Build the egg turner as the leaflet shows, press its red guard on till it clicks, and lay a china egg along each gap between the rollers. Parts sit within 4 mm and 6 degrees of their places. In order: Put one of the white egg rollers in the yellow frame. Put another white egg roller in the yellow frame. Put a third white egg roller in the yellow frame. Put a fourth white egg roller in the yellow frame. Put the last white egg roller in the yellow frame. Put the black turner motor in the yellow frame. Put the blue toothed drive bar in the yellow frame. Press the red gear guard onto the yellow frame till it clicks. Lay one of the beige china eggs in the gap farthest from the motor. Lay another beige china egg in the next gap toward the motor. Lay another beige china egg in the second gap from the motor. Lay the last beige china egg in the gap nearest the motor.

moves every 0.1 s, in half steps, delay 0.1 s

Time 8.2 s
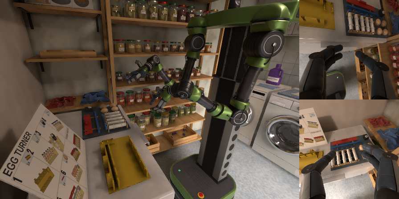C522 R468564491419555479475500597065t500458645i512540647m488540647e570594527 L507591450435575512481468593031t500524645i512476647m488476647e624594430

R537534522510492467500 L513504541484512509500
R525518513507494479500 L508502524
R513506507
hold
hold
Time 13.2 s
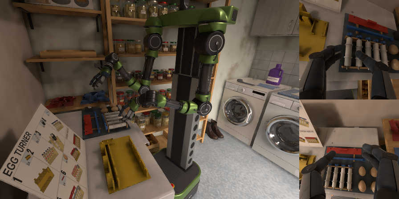C522 R410570481440571463448500585065t500458645i512540647m488540647e491593535 L459610447431572490461476589031t500524645i512476647m488476647e585594459

hold
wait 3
L496512502
L489526505
L482540505
L479546506
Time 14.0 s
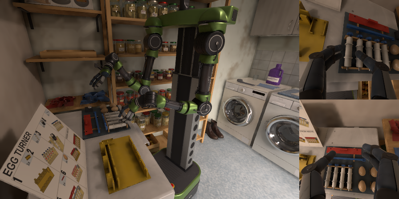C522 R410570481440571463448500585065t500458645i512540647m488540647e491593535 L458612448431572490461476589031t500524645i512476647m488476647e585594459

L481548504
L482546505
L487540506
L491532503
L496518502
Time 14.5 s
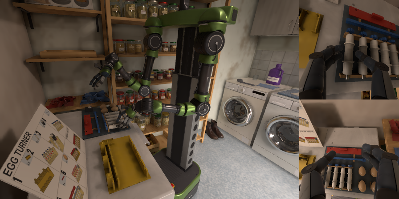C522 R410570481440571463448500585065t500458645i512540647m488540647e491593535 L453623449431572490461476589031t500524645i512476647m488476647e583594458

L499508502
L502500501501500498500
Lt500496500i500505500m500505500
Lt500495500i500506500m500506500
Lt500495500
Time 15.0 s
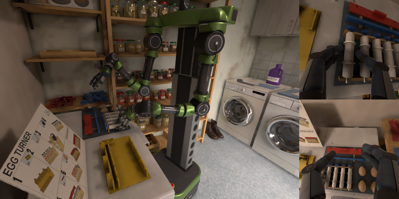C522 R410570481440571463448500585065t500458645i512540647m488540647e491593535 L453625449432572490461476589030t500524645i512477647m488477647e582595458

Lt500495500i500506500m500506500
Lt500499500i500506500m500506500
Li500506500m500501500
Lt500496499i500503499m500503499
Lt500489496i500506497m500507497
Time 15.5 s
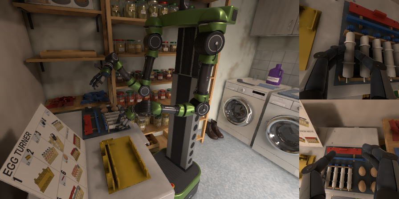C522 R410570481440571463448500585065t500458645i512540647m488540647e491593535 L453625449432573490461476589019t500520646i512485647m488483648e582595458

Lt500483493i500509495m500512495
Lt500487495i500508496m500510496
L502496501i500508497
L502482501
L503464499
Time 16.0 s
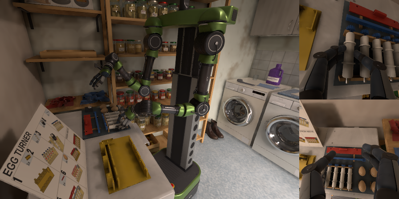C522 R410570481440571463448500585065t500458645i512540647m488540647e491593535 L453625449432573490461476589017t500518645i512485646m488484647e582595458

L503440495
L506426484
L513430456
L522448423t500488496i500509497m500511496
L531472396t500487496
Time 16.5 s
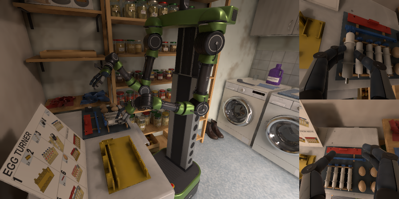C522 R410570481440571463448500585065t500458645i512540647m488540647e491593535 L453613446432572490461476589017t500518645i512485646m488484647e580595457

L534488383t500487495
L535496379t500485494i500510496m500513495
L532500380t500484494i500511496m500514495
L531508388
L528516403
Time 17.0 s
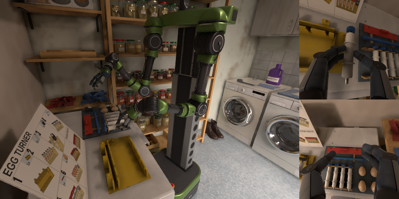C522 R410570481440571463448500585065t500458645i512540647m488540647e491593535 L460610421432572491462475589016t500517645i512485646m488484647e576594455

L521528435t500485494
L512534464
L506526487
L502514497
hold
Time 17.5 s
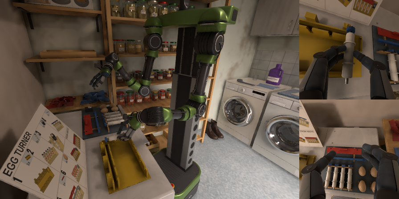C522 R410570481440571463448500585065t500458645i512540647m488540647e491593535 L464616407432572490461475589016t500517645i512485646m488483647e574594452

hold
L502498501
hold
hold
L501500503498498503500
L501506503496496507500
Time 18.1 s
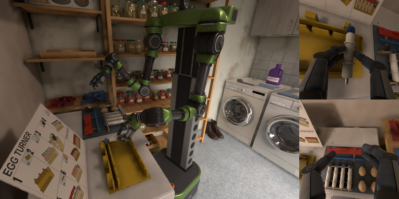C522 R410570481440571463448500585065t500458645i512540647m488540647e491593535 L464616407432572490461476589016t500517645i512485646m488483647e574594452

L501510503496494509500
L501512503
L502514501
L502514501
L502514501499500502500
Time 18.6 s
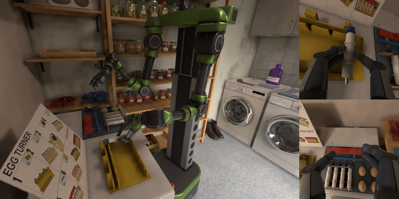C522 R410570481440571463448500585065t500458645i512540647m488540647e491593535 L463619408429569487460476588016t500517645i512485646m488483647e576594454

L502512501
L502512501
L503512499
L503512499
L503512499
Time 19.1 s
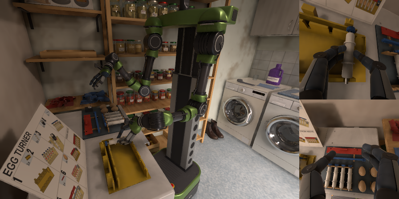C522 R410570481440571463448500585065t500458645i512540647m488540647e491593535 L463622408429569486460476588016t500517645i512485646m488483647e577594454

L502512501
L502512501
L502514501
L502512501m500515494
hold
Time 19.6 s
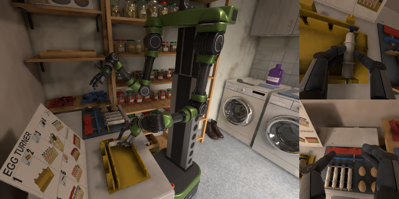C522 R410570481440571463448500585065t500458645i512540647m488540647e491593535 L463625408429569486460476588016t500517645i512485646m488483647e577594454

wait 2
Lt500490497i500507498m500510497
Lt500498499i500502499m500502499
Lt500501500i500499500m500499500
L503494499t500502500i500498500m500498500
L510476499t500503500i500496500m500497500
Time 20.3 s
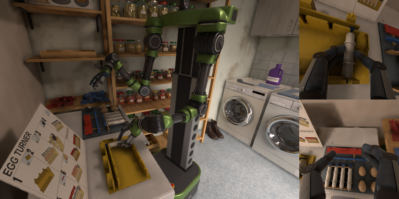C522 R410570481440571463448500585065t500458645i512540647m488540647e491593535 L463625408429569486460476588019t500519645i512484646m488482647e577594454

L517454499t500500499i500500499m500500499
L525428509t500504500i500494500m500495500
L526414527501500498500
L510428564m500496500
L489450600502502497500
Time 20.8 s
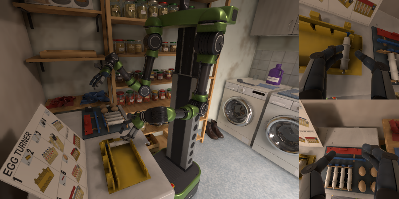C522 R410570481440571463448500585065t500458645i512540647m488540647e491593535 L467613410429569486460476588028t500523645i512478646m488477647e579594456

L473472624
L468482632502502497500t500501500i500499500
L467486634
L468486632501504498500
L468488628501504498500
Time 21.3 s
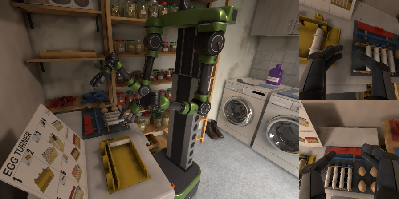C522 R410570481440571463448500585065t500458645i512540647m488540647e491593535 L461607437431571488459476588031t500524645i512477646m488476647e584594459

L469494616
L471510587503502499500
L476524554
L487524527
hold
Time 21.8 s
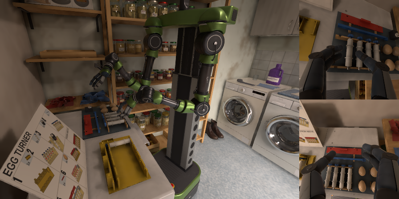C522 R410570481440571463448500585065t500458645i512540647m488540647e491593535 L454609457432572489460476589031t500525645i512477647m488476647e582594458

hold
hold
hold
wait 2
L497512501
L492528502500502500500
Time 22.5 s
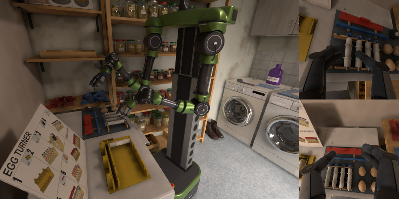C522 R410570481440571463448500585065t500458645i512540647m488540647e491593535 L454610458432572490461476589031t500525645i512477647m488476647e582594458

L486542503
L483548503
L482548505
L484546506
L487540506
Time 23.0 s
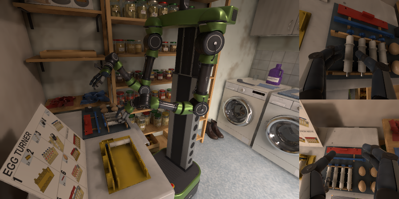C522 R410570481440571463448500585065t500458645i512540647m488540647e491593535 L450620458432572490461476589031t500525645i512477647m488476647e580595457

L492532504
L496518502
L499508502
hold
Lt500497500i500504500m500505500
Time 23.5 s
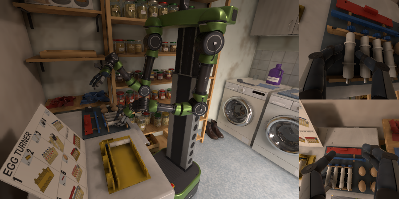C522 R410570481440571463448500585065t500458645i512540647m488540647e491593535 L448625459432572490462476589031t500525645i512477647m488476647e579594457

Lt500496500i500505500
Lt500496500m500505500
Lt500496500i500505500m500505500
Lt500496500i500505500m500505500
Lt500501500i500505500m500505500
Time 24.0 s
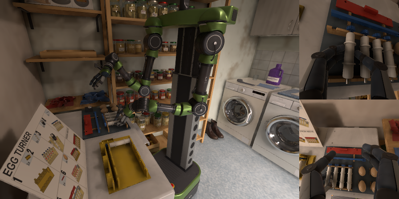C522 R410570481440571463448500585065t500458645i512540647m488540647e491593535 L448625459432572490462476589021t500520645i512482647m488482647e579594457

Lt500501500i500505500m500501500
Lt500496499i500502499m500503499
Lt500488496i500505498m500507497
Lt500483493i500508496m500511495
L503496499t500483493i500511495m500513495
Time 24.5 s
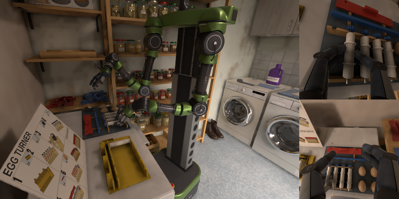C522 R410570481440571463448500585065t500458645i512540647m488540647e491593535 L448625459432572490462476589018t500519645i512485646m488484647e579594457

L503482499
L503462499i500511496
L504438493
L508424484
L517430453
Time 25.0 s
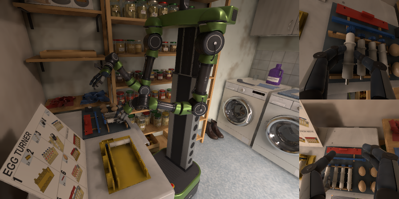C522 R410570481440571463448500585065t500458645i512540647m488540647e491593535 L448618458431572490462476589016t500518644i512486646m488484647e578594457

L526448421
L535472393
L540488382
L540496378
L541500376
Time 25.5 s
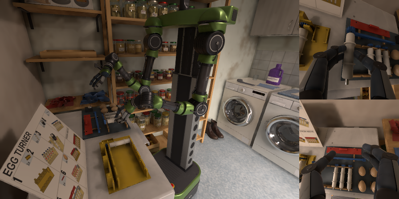C522 R410570481440571463448500585065t500458645i512540647m488540647e491593535 L454610439431572491462475589016t500518644i512485646m488484647e578594457

L541500376
L541500376
L541500376
L540502378
L536508387
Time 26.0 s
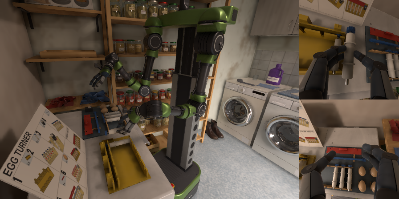C522 R410570481440571463448500585065t500458645i512540647m488540647e491593535 L463610411431572491462475589016t500518644i512485646m488484647e575594453

L532516401t500486495m500513495
L523528433
L514534464
L508526488
L504512498
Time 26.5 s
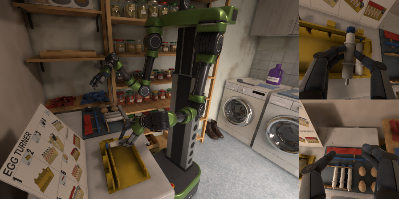C522 R410570481440571463448500585065t500458645i512540647m488540647e491593535 L468615395431572491462475589016t500518644i512486646m488484647e571593447

hold
hold
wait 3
L502502501498498503500
L502506501496496507500
L503510502495494511500
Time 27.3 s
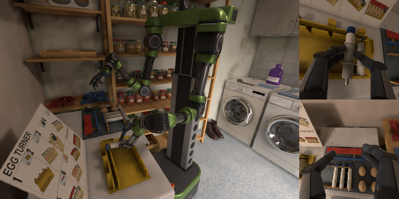C522 R410570481440571463448500585065t500458645i512540647m488540647e491593535 L468616395431572490461476589016t500518644i512486646m488484647e572594447

L503512502
L503514502
L502514501499498502500
L502514501
L502512501
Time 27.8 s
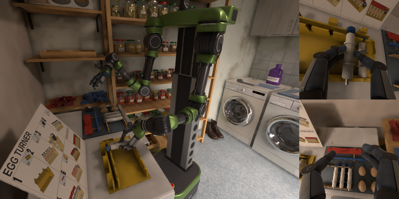C522 R410570481440571463448500585065t500458645i512540647m488540647e491593535 L468619395428568486460476588016t500518644i512486646m488484647e574594450

L502512501
L503512502
L502514501
L502514501
L502512501
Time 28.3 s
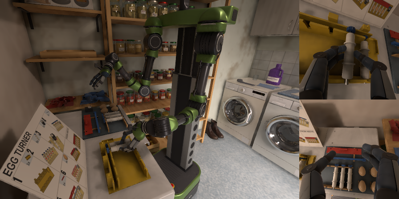C522 R410570481440571463448500585065t500458645i512540647m488540647e491593535 L468622395428568486460476588016t500518644i512486646m488484647e574594450

L502512501
L502512501
L502512501
L502508501
hold
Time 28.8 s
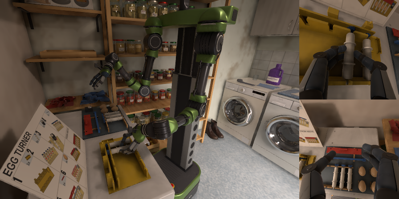C522 R410570481440571463448500585065t500458645i512540647m488540647e491593535 L468625395428568486460476588016t500518644i512486646m488484647e574594450

hold
L502498501t500489496i500508497m500511496
Lt500496499i500503499m500504499
Lt500501500i500499500m500499500
L503494499t500502500i500498500m500498500
L510478499t500503500i500497500m500497500
L520454499t500499500i500500499m500501500
L526428508t500503500i500496500m500497500
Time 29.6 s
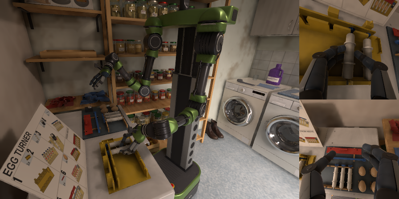C522 R410570481440571463448500585065t500458645i512540647m488540647e491593535 L469625395428568486460476588021t500521645i512484646m488482647e574594451

L526412527t500501500i500496500m500496500
L507426562501502498500t500502500i500494501m500495500
L485452598t500502501m500496500
L469476623502502497500
L462486633
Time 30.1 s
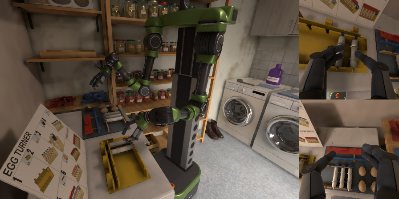C522 R410570481440571463448500585065t500458645i512540647m488540647e491593535 L471610403429569486460476588028t500523645i512478646m488478647e578594455

L459488634501502498500t500501500i500499500
L460490632501504498500
L460490632
L462492633
L459490634503502499500
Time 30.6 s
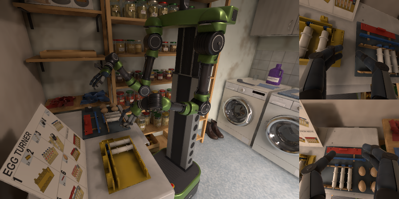C522 R410570481440571463448500585065t500458645i512540647m488540647e491593535 L462608432430571488460477589031t500524645i512477646m488476647e584594459

L460490632
L461492628504504498500
L464498615
L469512587
L474526554
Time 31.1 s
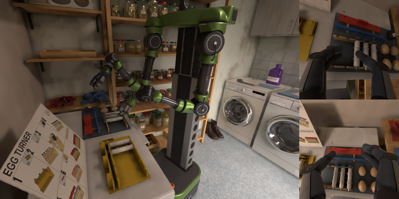C522 R410570481440571463448500585065t500458645i512540647m488540647e491593535 L453606461431572489461476589031t500524645i512477646m488476647e581595457

L485524526
hold
hold
L503500499500500500500
hold
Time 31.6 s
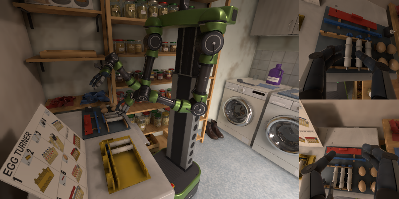C522 R410570481440571463448500585065t500458645i512540647m488540647e491593535 L449610468431572490462476589031t500524645i512477646m488476647e578594457

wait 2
L496512502
L491526503
L485540504
L484548506
L484550506
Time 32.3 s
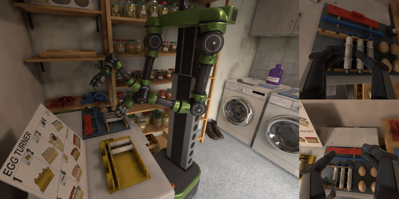C522 R410570481440571463448500585065t500458645i512540647m488540647e491593535 L447615468432572490461476589031t500524645i512477646m488476647e577594457

L485548504
L488540504
L491532503
L493518503
hold
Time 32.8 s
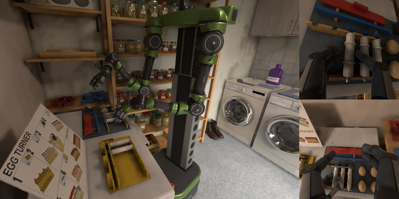C522 R410570481440571463448500585065t500458645i512540647m488540647e491593535 L444625469432572490461476589031t500524645i512477646m488476647e575594458

hold
Lt500496500i500504500m500505500
Lt500495500i500505500
Lt500495500m500505500
Lt500495500i500505500m500506500
Lt500500499i500505500m500505500
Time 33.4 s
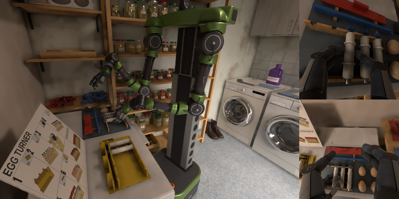C522 R410570481440571463448500585065t500458645i512540647m488540647e491593535 L443625469432572490461476589024t500521645i512480646m488480647e575594458

Lt500501500i500505500m500506500
Lt500498499i500500499m500502499
Lt500490498i500503499m500505498
Lt500484494i500507497m500508496
Lt500482493i500511496m500512495
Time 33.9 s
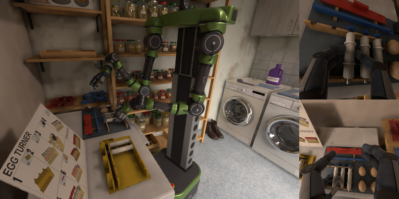C522 R410570481440571463448500585065t500458645i512540647m488540647e491593535 L443625469432572490461476589019t500520645i512484646m488484647e575594458

L503496499i500511496
L503482499m500513495
L504462498t500485494i500511496
L507438493
L509422482
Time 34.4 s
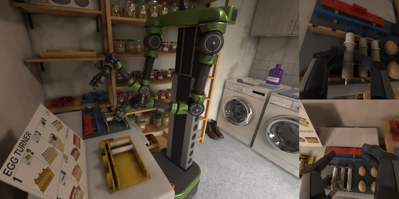C522 R410570481440571463448500585065t500458645i512540647m488540647e491593535 L443622469432572490461476589016t500518645i512484646m488484647e575594458

L519430453
L530448419
L539472394
L543488380
L546496377
